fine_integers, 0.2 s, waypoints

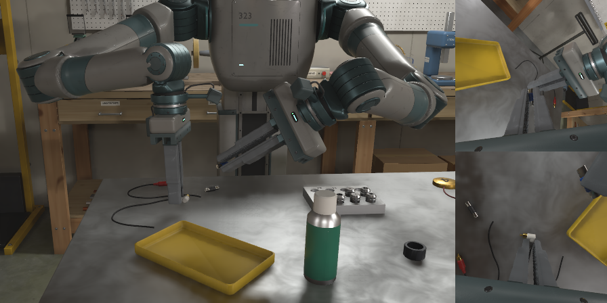R 578 -241 34, 6 4 -100, 98 -21 5, 8. L 643 -145 123, -28 -77 -57, -58 -33 74, 9. Camera 1434 -209 379, -96 8 -29, 8 100 1
57817,-24053,3370,24356,19712,1067,846,64264,-14546,12277,20056,-8414,597,939

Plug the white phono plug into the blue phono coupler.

59383,-23624,6064,26386,16552,3949,50,64243,-14569,12282,20052,-8434,617,0
